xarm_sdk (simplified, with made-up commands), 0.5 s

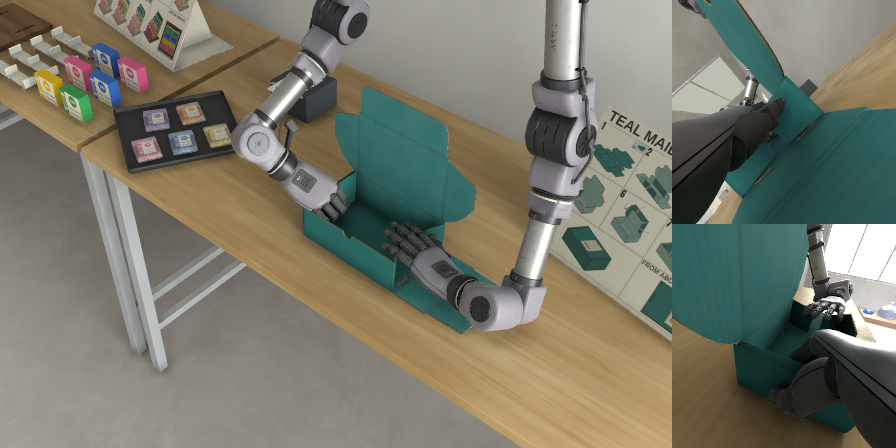R 168 -103 848, -45 0 -89, -12 99 6, 4, tips 20 38 124, 21 57 124, 5 56 124, -11 55 121, -31 62 109. L 176 132 813, 1 -60 -80, 21 78 -59, 29, tips 56 -104 74, 30 -142 98, 5 -154 102, -20 -145 98, -44 -123 85. Base. Camera 1031 789 1915, -52 -53 -67, -72 70 0
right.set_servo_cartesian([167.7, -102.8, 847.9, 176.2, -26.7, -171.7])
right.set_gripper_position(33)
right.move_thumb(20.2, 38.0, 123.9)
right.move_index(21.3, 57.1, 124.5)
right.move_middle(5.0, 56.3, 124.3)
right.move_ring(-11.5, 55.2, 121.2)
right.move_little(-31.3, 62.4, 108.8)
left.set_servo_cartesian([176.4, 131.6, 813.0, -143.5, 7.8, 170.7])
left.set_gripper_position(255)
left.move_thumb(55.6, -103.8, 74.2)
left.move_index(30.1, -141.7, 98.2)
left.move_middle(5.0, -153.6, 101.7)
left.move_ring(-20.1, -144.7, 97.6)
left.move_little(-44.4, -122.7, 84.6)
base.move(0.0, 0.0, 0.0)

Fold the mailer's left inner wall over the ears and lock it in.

right.set_servo_cartesian([160.9, -104.1, 855.2, 176.3, -31.2, -172.6])
right.set_gripper_position(0)
right.move_thumb(19.9, 70.5, 106.8)
right.move_index(20.3, 42.1, 118.5)
right.move_middle(5.0, 48.4, 121.3)
right.move_ring(-11.5, 51.3, 120.3)
right.move_little(-30.9, 61.6, 108.7)
left.set_servo_cartesian([165.5, 131.4, 797.0, -146.2, 7.6, 170.4])
left.set_gripper_position(113)
left.move_thumb(53.6, -104.8, 74.2)
left.move_index(27.1, -127.3, 110.5)
left.move_middle(5.0, -153.1, 101.2)
left.move_ring(-20.3, -144.0, 97.7)
left.move_little(-41.3, -113.5, 93.8)
base.move(0.0, 0.1, 0.0)
